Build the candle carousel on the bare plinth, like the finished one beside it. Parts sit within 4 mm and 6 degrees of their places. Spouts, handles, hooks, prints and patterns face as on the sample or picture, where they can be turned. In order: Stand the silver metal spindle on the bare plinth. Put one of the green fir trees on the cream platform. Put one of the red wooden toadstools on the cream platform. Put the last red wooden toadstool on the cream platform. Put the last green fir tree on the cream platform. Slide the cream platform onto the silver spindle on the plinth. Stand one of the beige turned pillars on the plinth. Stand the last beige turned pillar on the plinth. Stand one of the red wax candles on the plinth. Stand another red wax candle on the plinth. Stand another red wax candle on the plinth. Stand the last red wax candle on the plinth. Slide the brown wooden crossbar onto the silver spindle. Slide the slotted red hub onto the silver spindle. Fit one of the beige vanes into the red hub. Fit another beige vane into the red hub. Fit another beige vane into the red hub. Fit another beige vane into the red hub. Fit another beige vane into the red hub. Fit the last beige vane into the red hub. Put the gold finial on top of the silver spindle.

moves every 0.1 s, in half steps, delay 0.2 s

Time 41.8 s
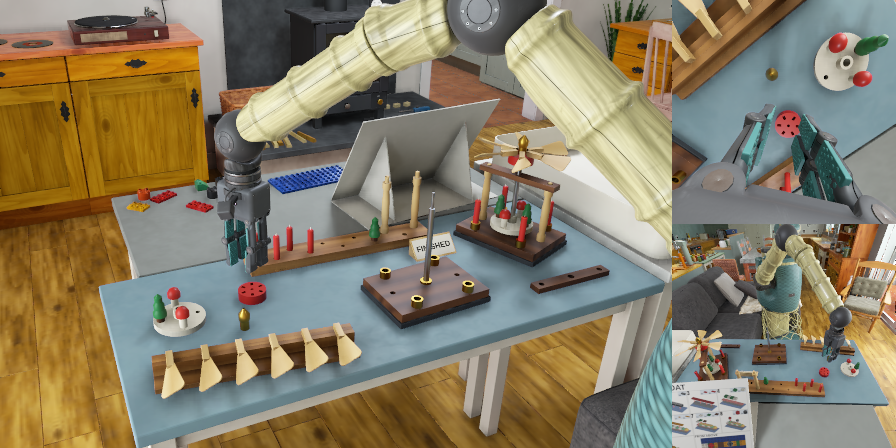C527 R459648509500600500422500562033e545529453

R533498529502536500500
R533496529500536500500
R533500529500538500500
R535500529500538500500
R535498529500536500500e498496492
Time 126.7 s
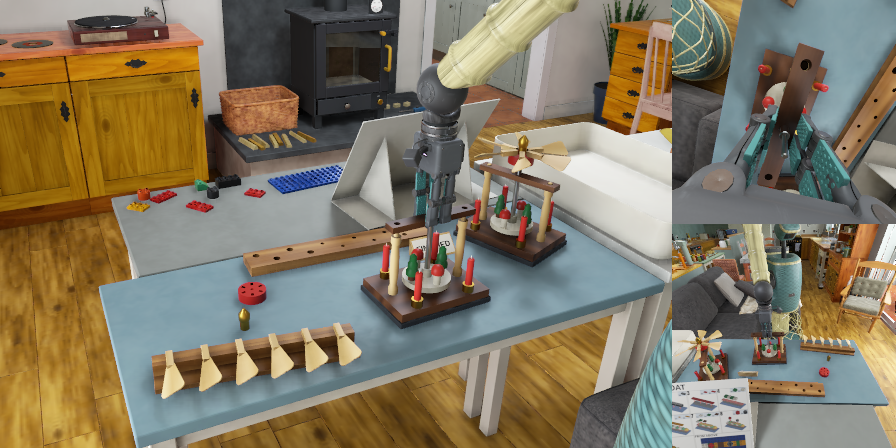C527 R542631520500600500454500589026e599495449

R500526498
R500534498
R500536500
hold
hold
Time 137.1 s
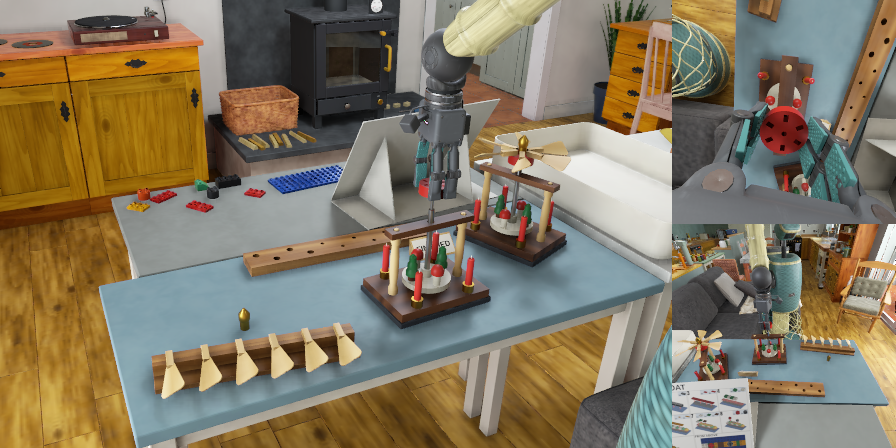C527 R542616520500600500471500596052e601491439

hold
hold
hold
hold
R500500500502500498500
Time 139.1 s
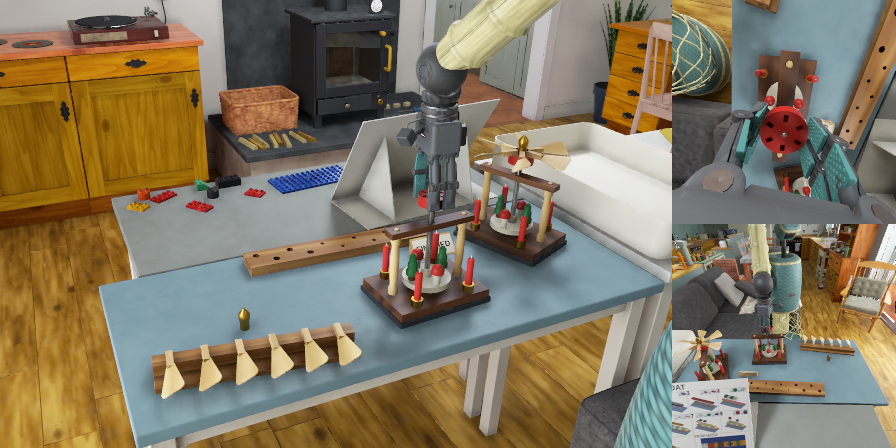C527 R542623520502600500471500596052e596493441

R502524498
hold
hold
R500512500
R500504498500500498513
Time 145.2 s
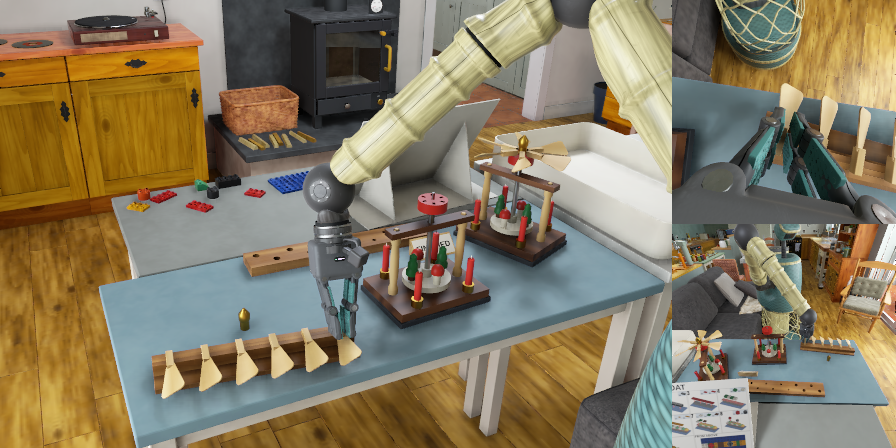C527 R500661474510594466404499471010e583526483

R505420505500502500500
R518410515500504498500e551458480
R533410528500508498500e564460484
R550420540498512500500e578466493
R562430550498514500500e584474498
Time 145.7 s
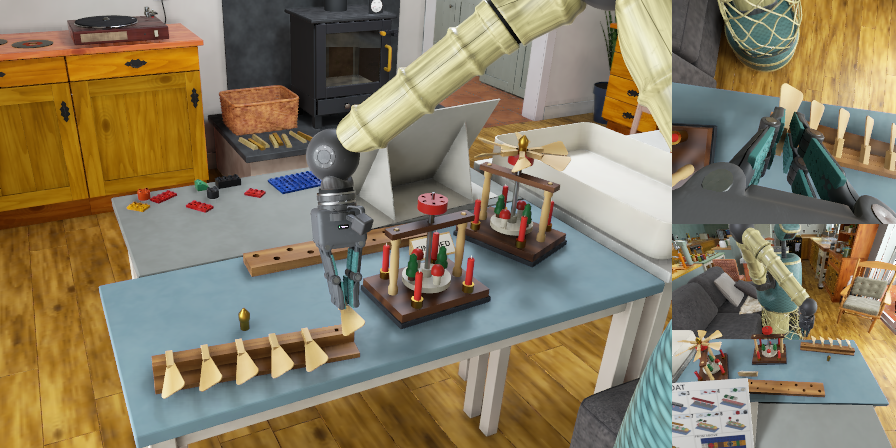C527 R503642477509594466404500473010e595516479

R566438555500514498500
R566442557500514498500
R568442557500516498500
R570442558500516498500
R568442559500514498500
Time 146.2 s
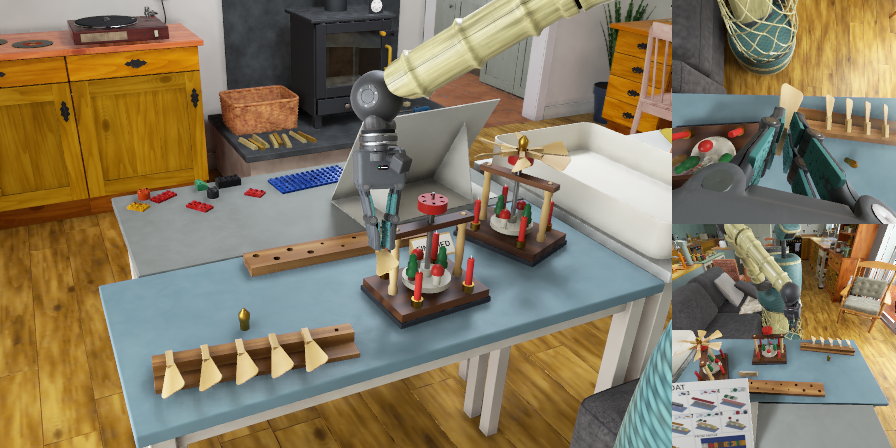C527 R522622493503593464401499489010e620510479

R566444557500514498500
R563452554500514498500e559492487
R555464545500512498500
R531490528500508498500
R510514510
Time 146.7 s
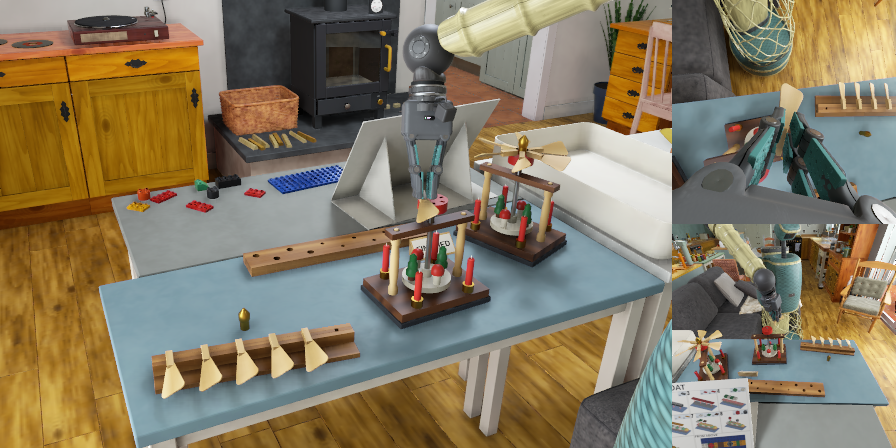C527 R538609506498593463400499501010e639509476

R500518502
R500508500
hold
hold
hold
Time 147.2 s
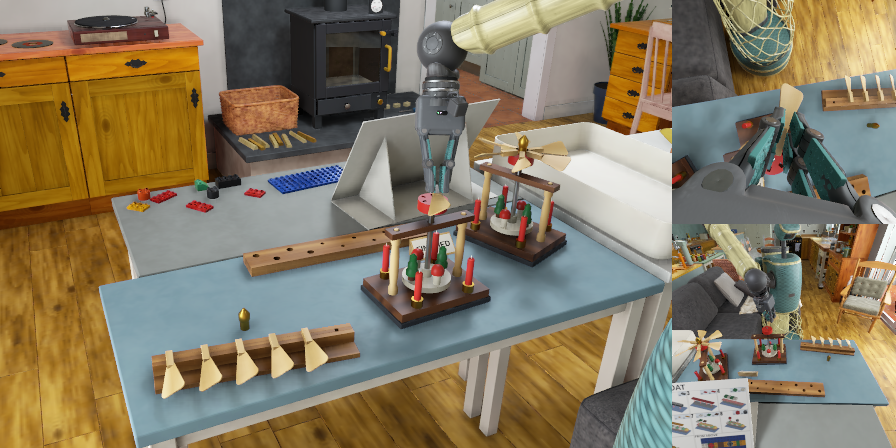C527 R541611509498593463400500504010e639509477

R498504498
R500508498
R500512498
R500514500
R500518500
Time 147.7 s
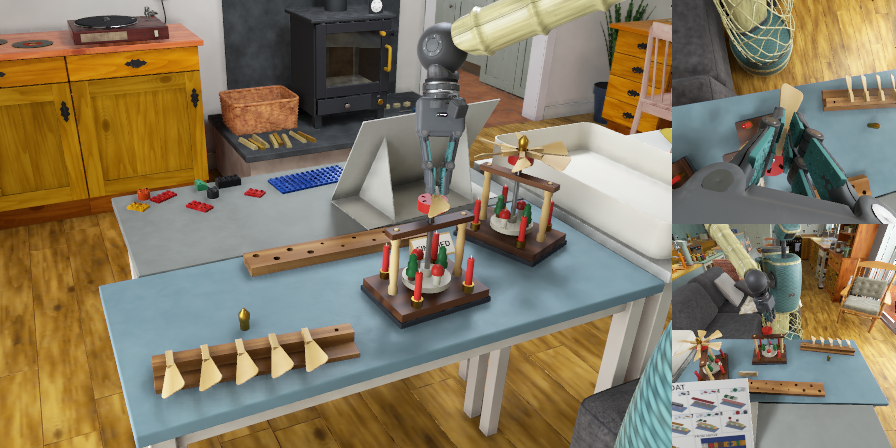C527 R541612509498593463400500504010e639510478

R500524498
R499528496
R499528496
R500520498
hold
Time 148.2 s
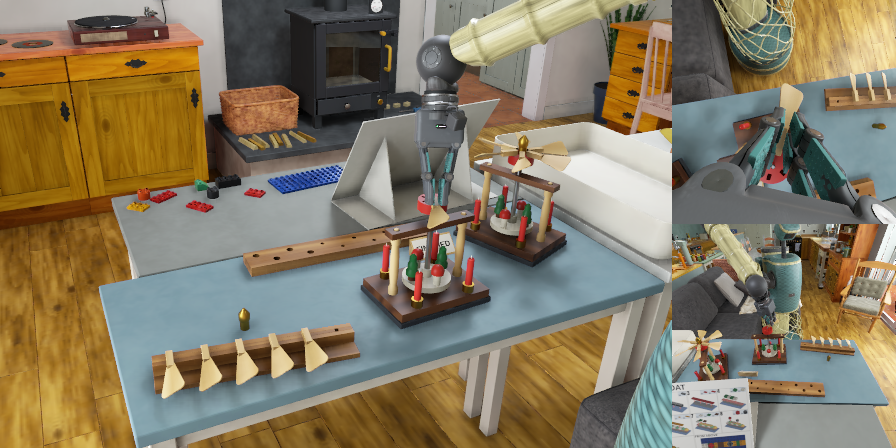C527 R541617509498593464400500504010e637511479

hold
hold
hold
R502510500
R500502500496500501510
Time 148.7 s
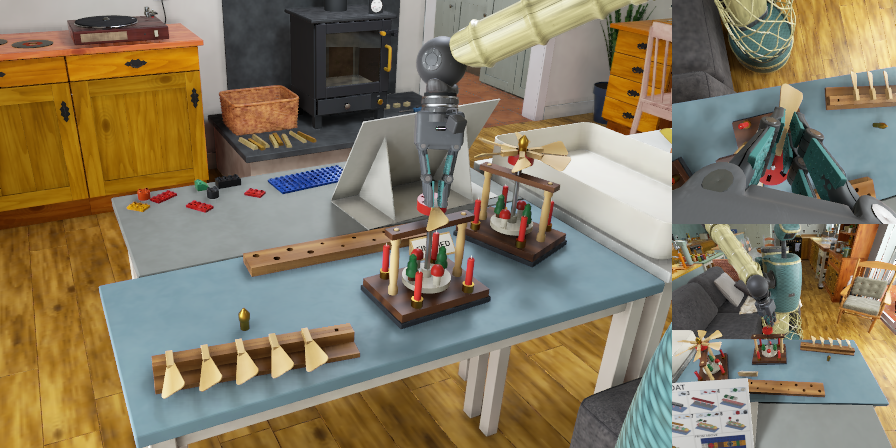C527 R541617508498594465400499503010e637511479

R500500500496500501507
hold
hold
R500496498
R500486498
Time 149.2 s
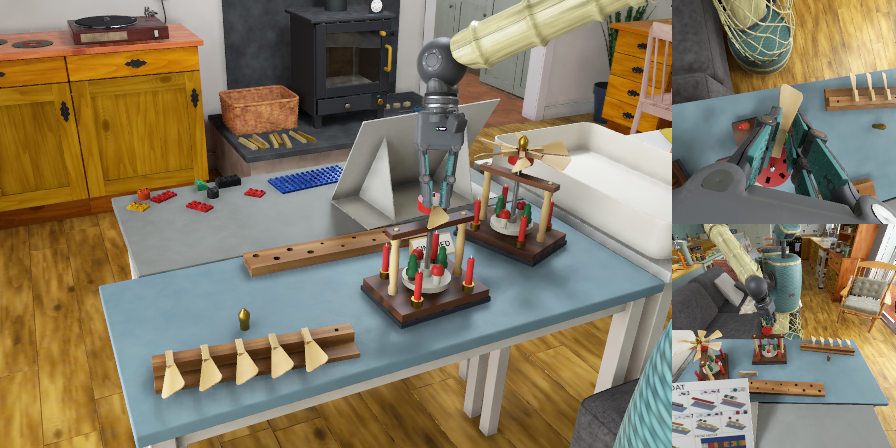C527 R541617508498593463400499503017e638511480

R495472497
R481460488502498500500
R463462473502494500506
R443494457500490500500e449488491
R427530449500488498500
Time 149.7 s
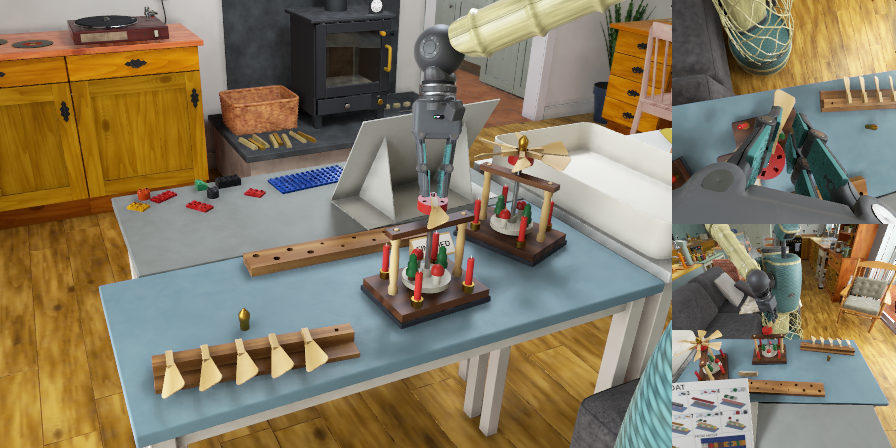C527 R535610504499593464400499500022e636509477

R420548446500486500500
R420548444500486500500
R422546444500488502500
R420548444500488502500
R420548444500486502500
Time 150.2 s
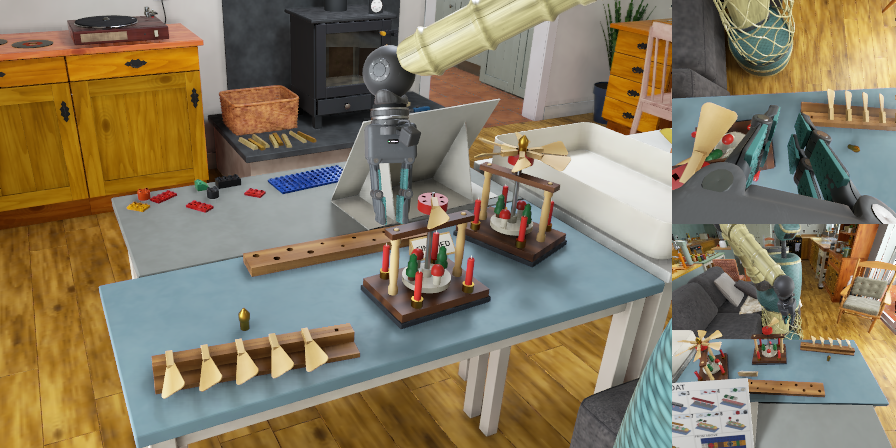C527 R516621491504593464401500489023e614510478

R422548444500486502500e410518493
R422548444500486502500
R422550446500488502500
R430560452500490502500
R444572459500490502500
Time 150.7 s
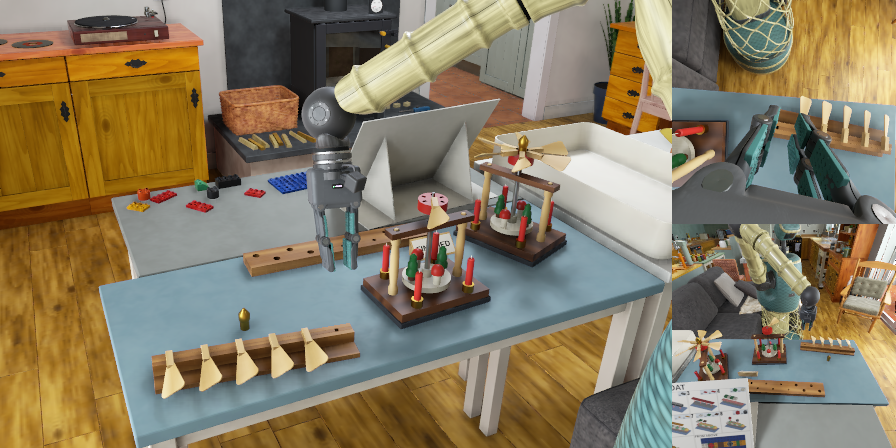C527 R494634475509593465403500476023e589516476

R466580475
R488582492
R500564500e474526510
R502538502
R500516500
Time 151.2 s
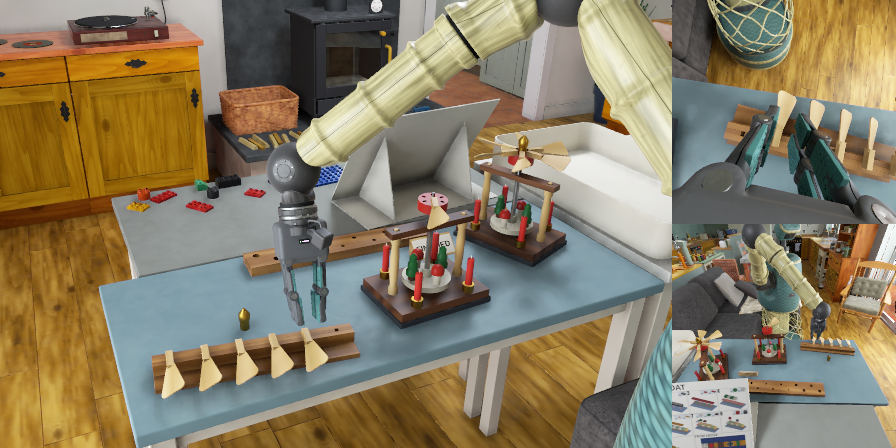C527 R486655470510593466404500471023e574526478

R502504500
hold
hold
R500510500
R500520502
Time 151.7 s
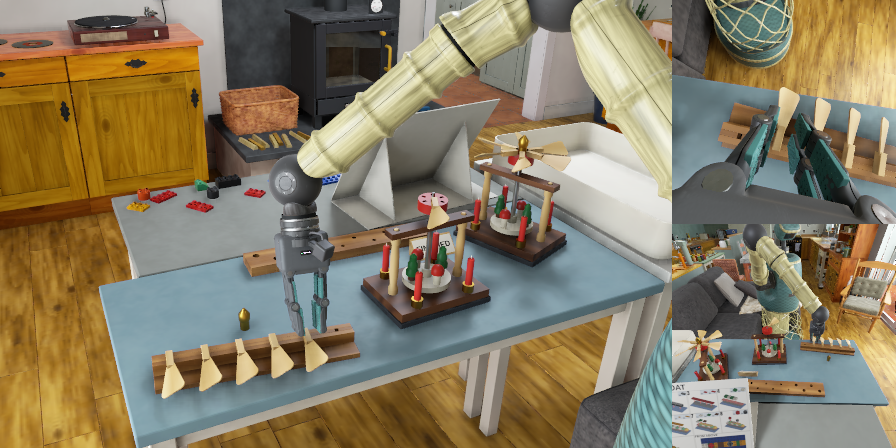C527 R486657470509593466404499472023e574527479

R498524502
R498520500
R500510498
hold
R502500500
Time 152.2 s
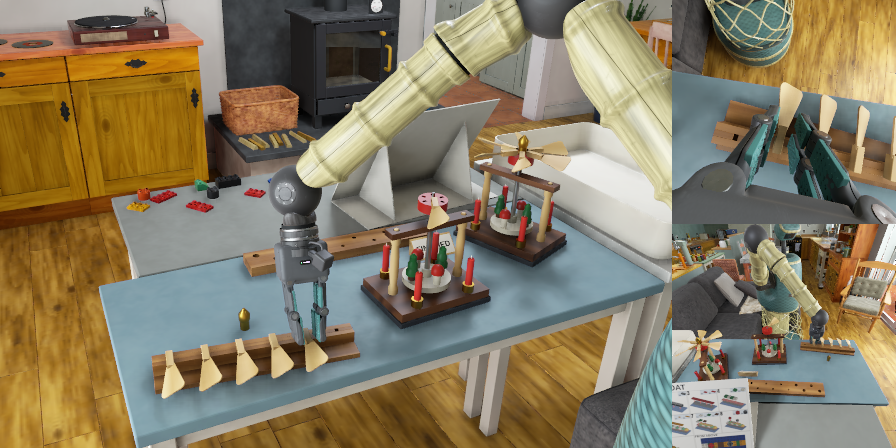C527 R486662470509593466404499472023e572529480

R500500500500498500477
hold
hold
hold
hold
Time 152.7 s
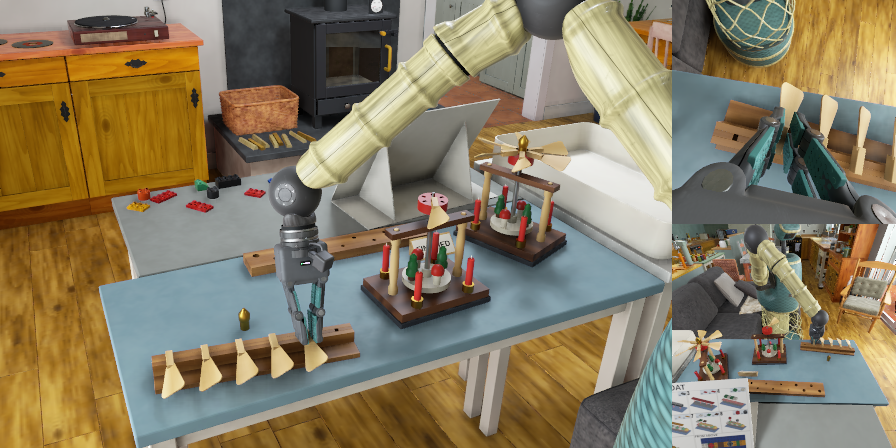C527 R486662470510593466404499471010e571529480

hold
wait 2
R500486500
R500470500
R502444500500502500500
R502420502500506500500
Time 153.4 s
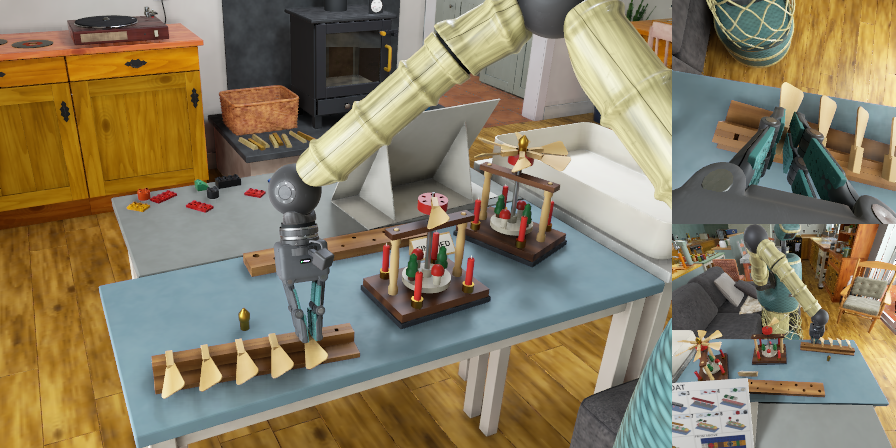C527 R486659470510593466404499471010e573528480

R510410510500516500500
R516414519500524498500e552452478
R522432524500530498500
R522452526500536500500
R523468530500538500500
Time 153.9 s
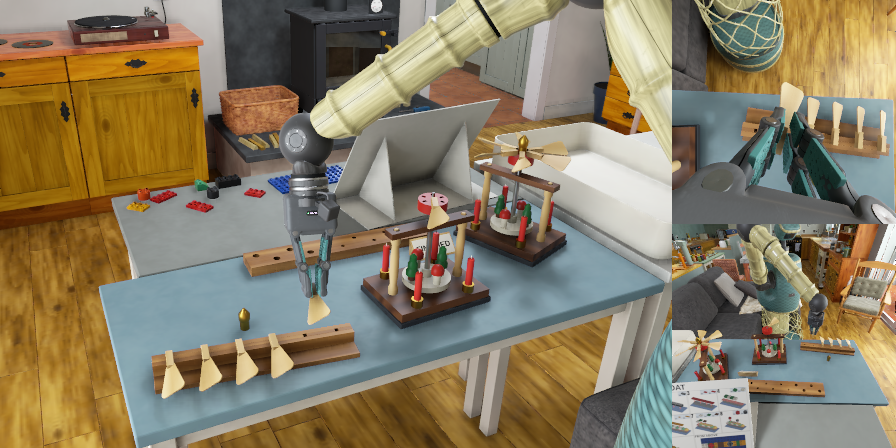C527 R490637474504594465401499488010e586516475

R523474530500536500500
R525480527500536500500
R525482527500536500500
R525482527500536500500
R523484530500536498500
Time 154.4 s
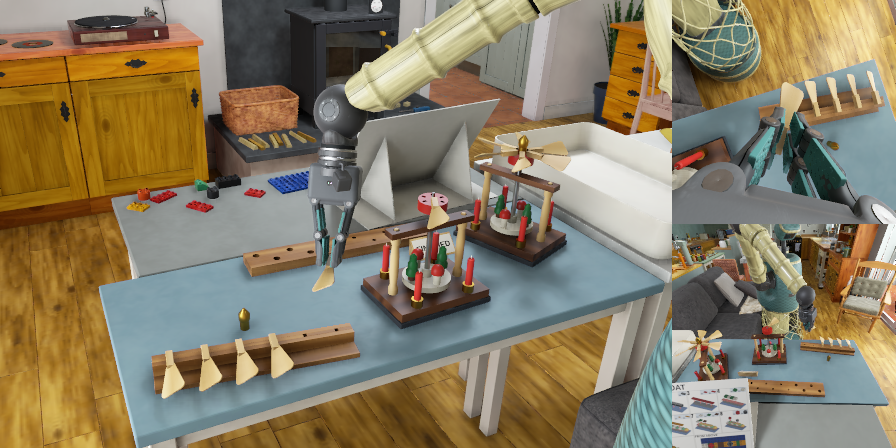C527 R496630482491593465403499524010e598510473

R523484530500538498500e525476476
R525484527500538500500
R525482527502536500500
R525482529502536500500
R523484528500536500500
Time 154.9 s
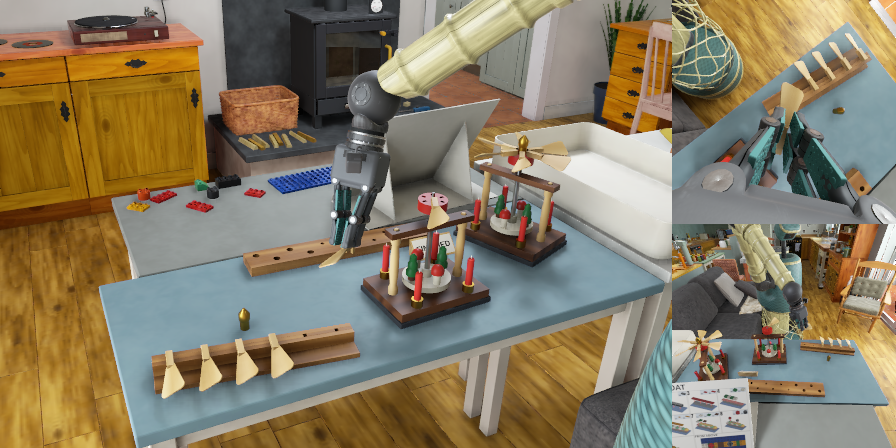C527 R504625491479593471419500559010e606504467

R523482528500538500500
R525482529500538500500
R525484527500536500500
R525484527500536500500e508478463
R525482529502536500500
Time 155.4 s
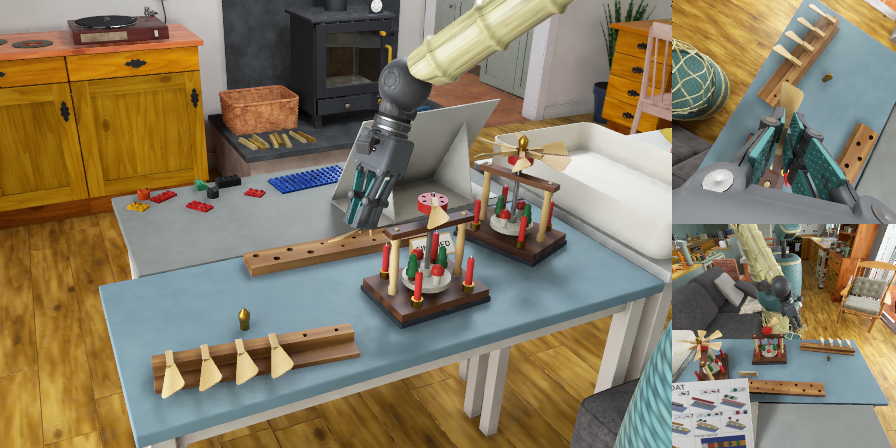C527 R510621498470593479442500582010e612499460

R525482527502536500500
R525484527500538500500
R523484532500538500500
R525482529500536500500
R525482527502536500500
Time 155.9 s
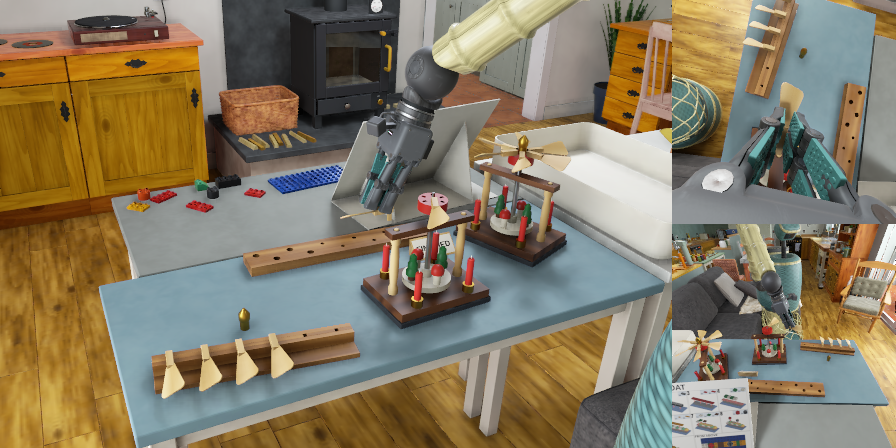C527 R517617507464593491475500597010e613493450

R525482527502538500500
R523484530500538500500
R525484529500536500500e478488458
R525482529500536500500
R525480527500538500500
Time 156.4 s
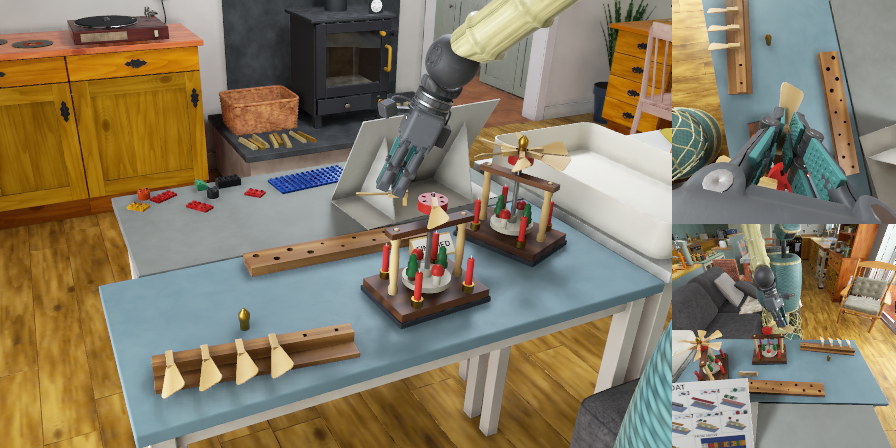C527 R524612515463593504510500599010e611489439

R525482529502538500500
R525486529502536500500
R525490527500536500500
R522498526500534500500
R514510517502522500500
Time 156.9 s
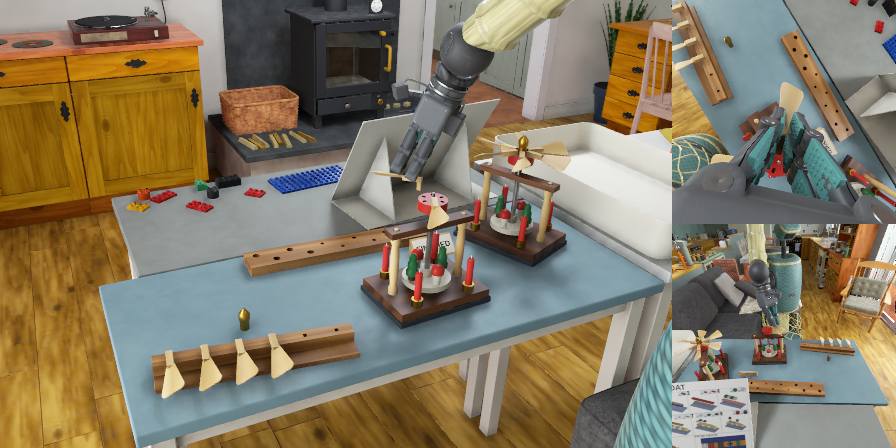C527 R531608524467593517547500588010e603487429

R506520507
R502516500500502498500
hold
R500500498500500500500
R500500500
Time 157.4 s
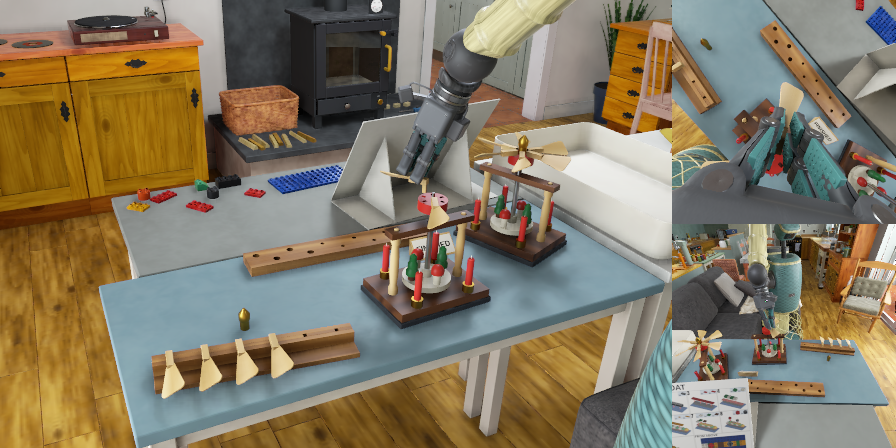C527 R533611525469593520553500585010e599488428

hold
hold
R500504498
R502508498
R500512498
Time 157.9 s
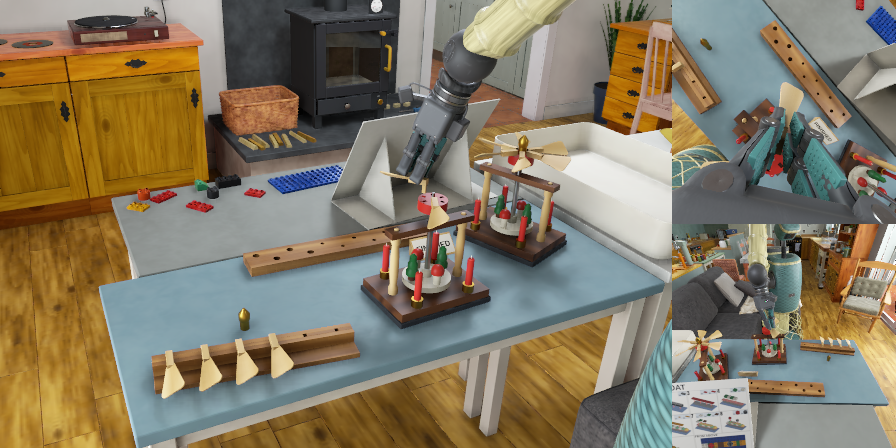C527 R533612525469593520553500585010e599488429

R500514498
R500518500
R498524502
R498530502
R498528500e491506516
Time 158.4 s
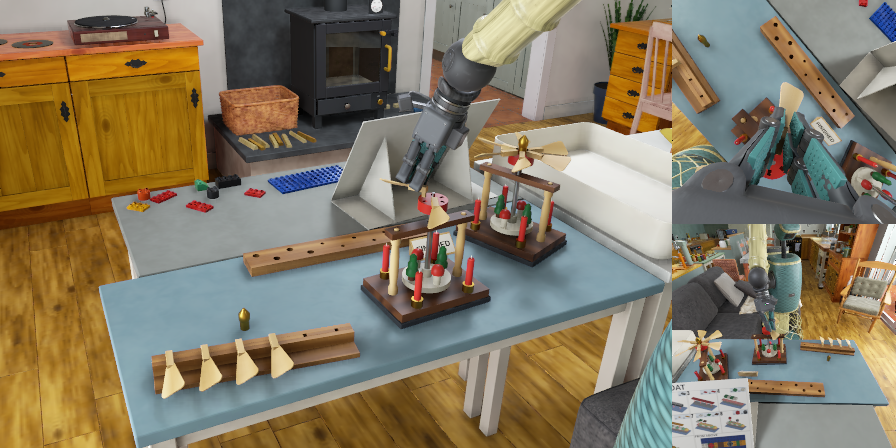C527 R533616526469593520553500585010e598489432

R500520498e492504508
hold
hold
hold
hold
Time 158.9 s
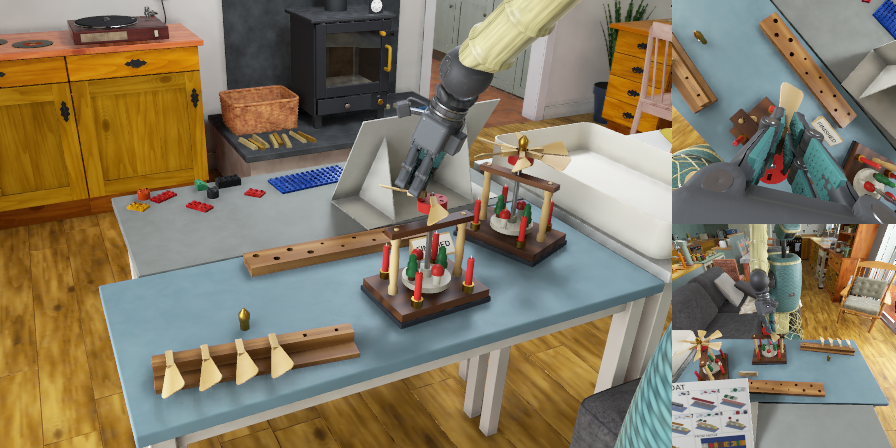C527 R533618526470593520553499585010e596490432

R498510500
R500502500500500502510
R500500500500500502507
hold
hold
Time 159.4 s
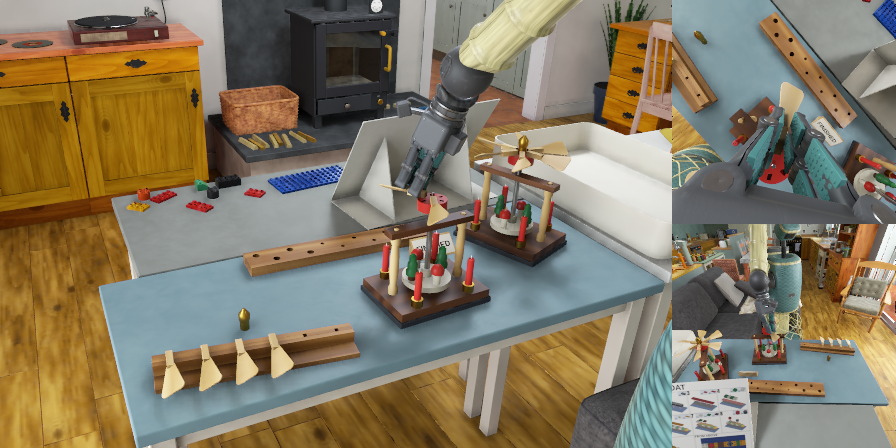C527 R533618526469593520553500585017e597490432

R500496498
R500486500
R497474497500502500500
R486462485497506497500
R473460471494510493506
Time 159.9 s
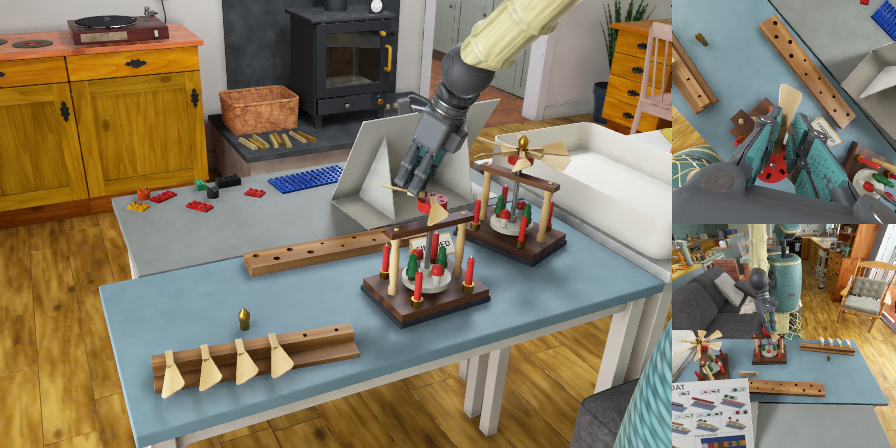C527 R532615525469593520554500584017e598489430

R453492455491514488500
R439532440488520482500
R432552435485522481500e370544443
R432552433484522481500
R434550433482522484500e412544473
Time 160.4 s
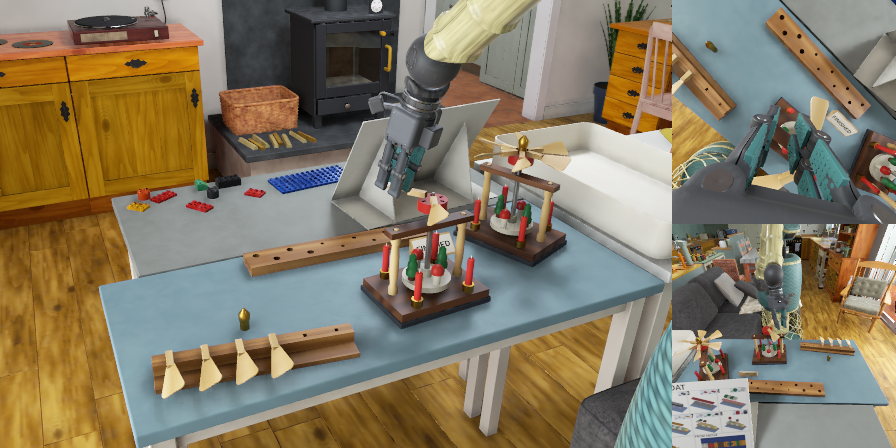C527 R519617512484598514566500575023e573494414

R434552435482522485500e448532505
R435552437480522486500e472522533
R436550434480522486500e482520549
R434550433480522486500e478524548
R432550433479522488500e474530551
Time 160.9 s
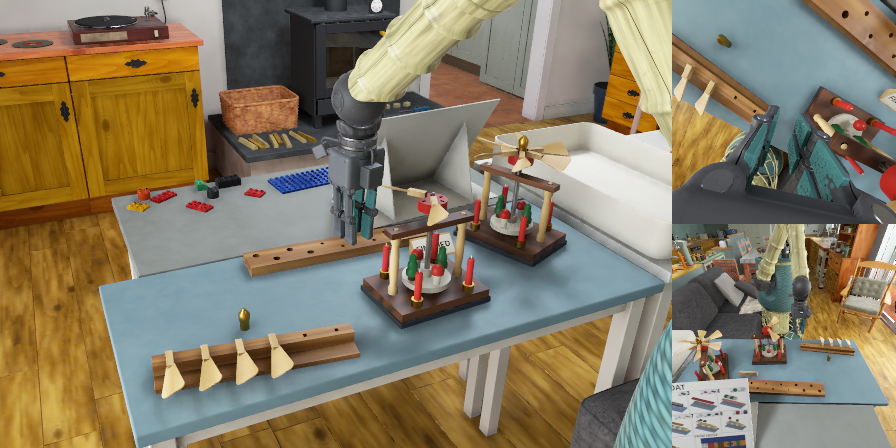C527 R501631494501600499581500559023e558503415

R434550435479524490500e467534546
R436550434477524491500e469536554
R434550433477522491500e466542551
R435550437478522493500e458548534
R443550445480520494500
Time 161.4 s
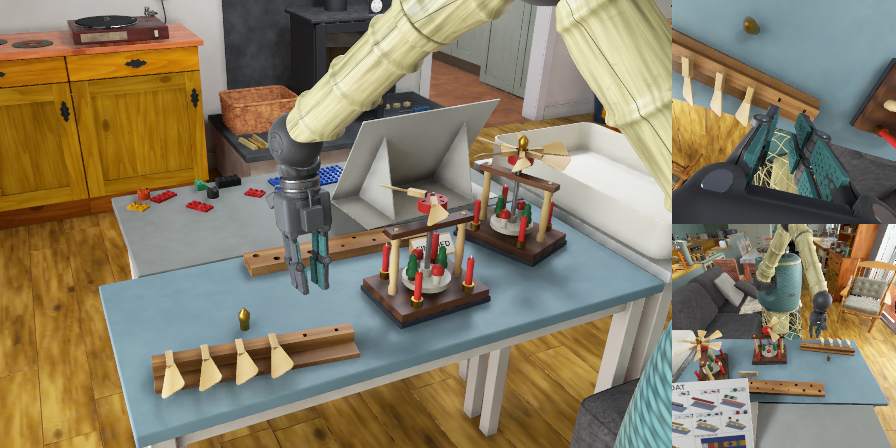C527 R483645475510597478592499540023e548513427

R455548455485516497500
R476540475490508500500
R492530492
R498516500
hold
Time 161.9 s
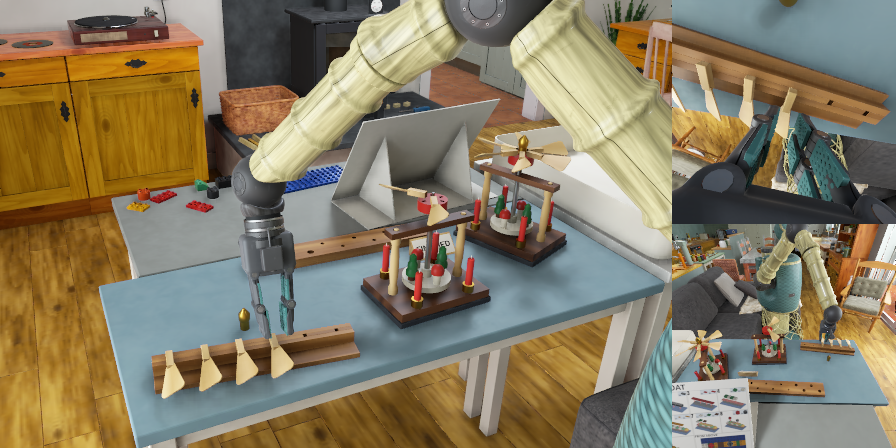C527 R473657465511593466596500529023e540523432

R500498500500500500500
hold
R502502500
R502510500
R500516500
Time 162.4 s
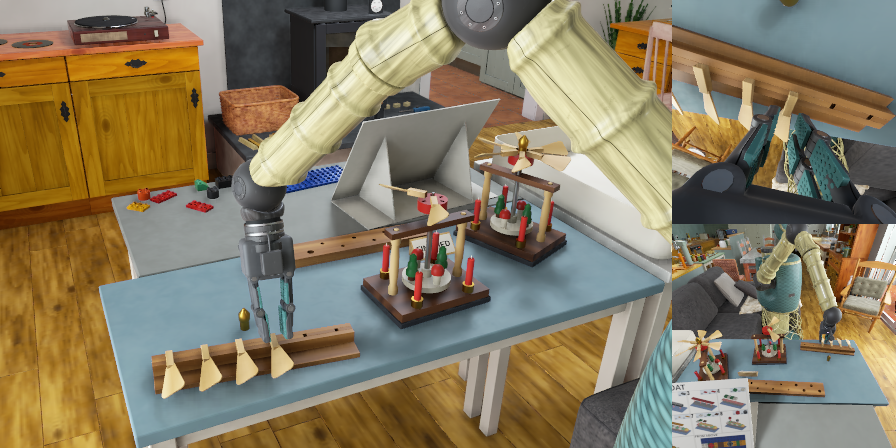C527 R473657465511593465596500529023e540523432

R498520500
R500520500
R500512500
R500502500
hold
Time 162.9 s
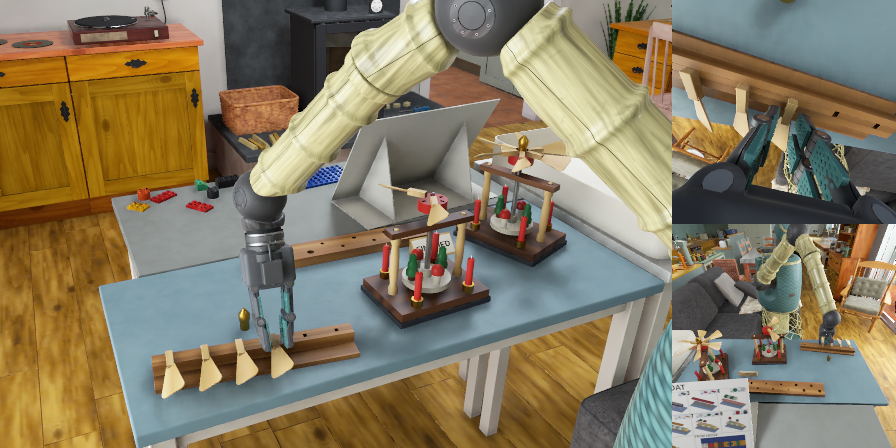C527 R473662466511593465596500529023e538526434

R500498500500500500477
hold
hold
hold
hold
hold
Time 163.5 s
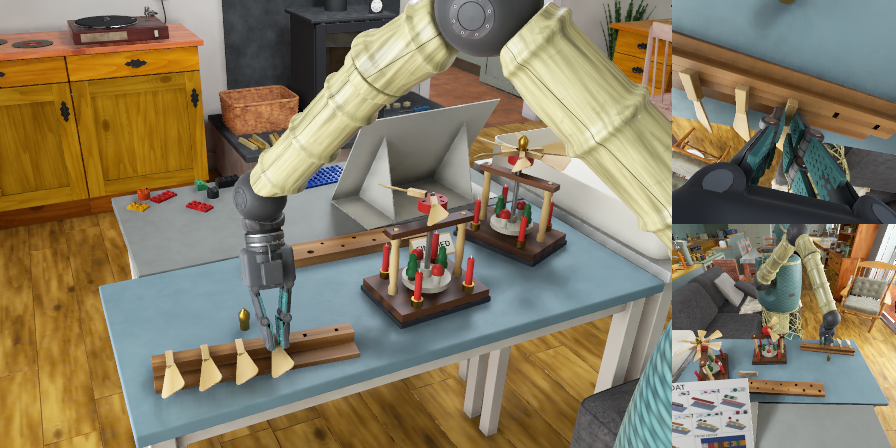C527 R473662466511593465596500529010e538526434

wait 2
R500486500
R500470500
R502442500
R507418503500498500500
R517404511500490500500
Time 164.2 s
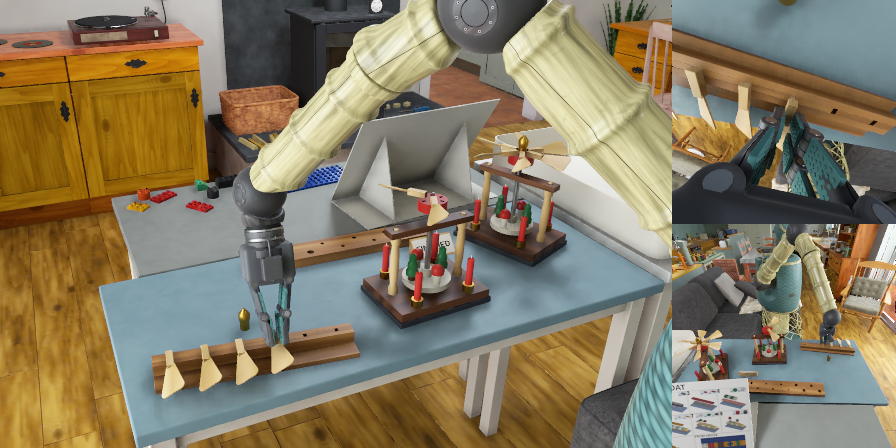C527 R473657466511593465596500529010e541522432

R530404522500480498500e540458487
R544420533500472498500e541464499
R554438539498466498500e541470511
R559454542498462498500e539476518
R561464544500462498500
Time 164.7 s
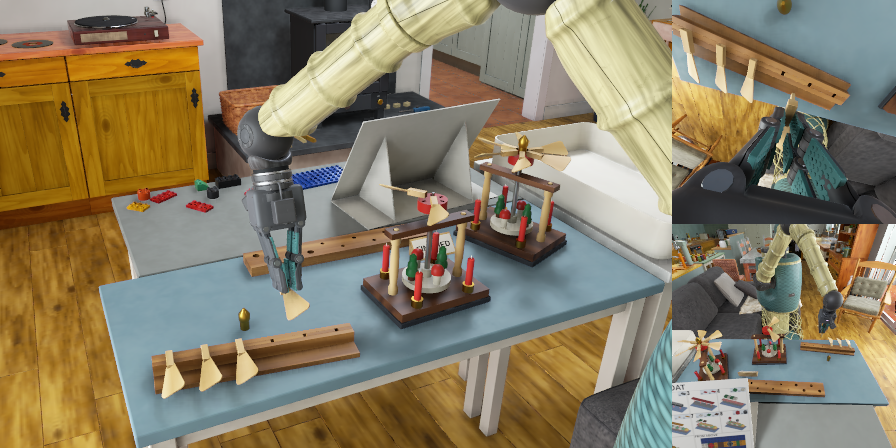C527 R481633471516593468589500545010e553511431

R559468544500462498500
R559468544500460498500
R559470546500460498500
R561468544500462498500
R561468542502462498500
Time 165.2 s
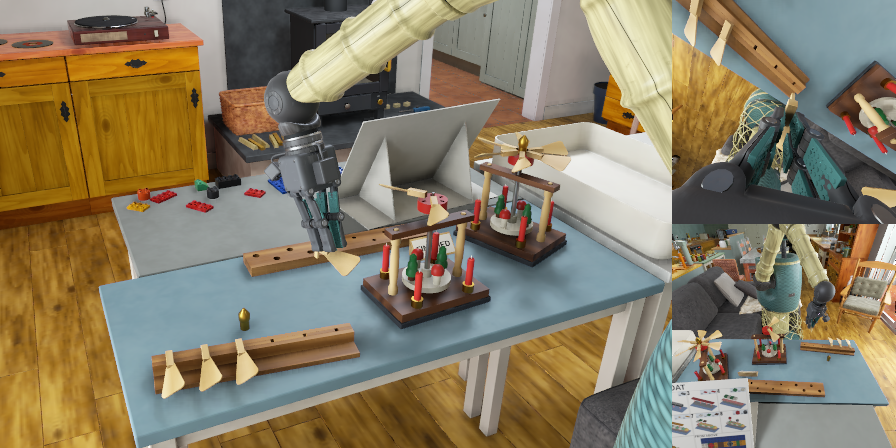C527 R497623484527593475567501574010e564505436

R559468544502462500500
R557470545500462500500
R559470544500462498500
R559468544500462498500
R559466544502462498500
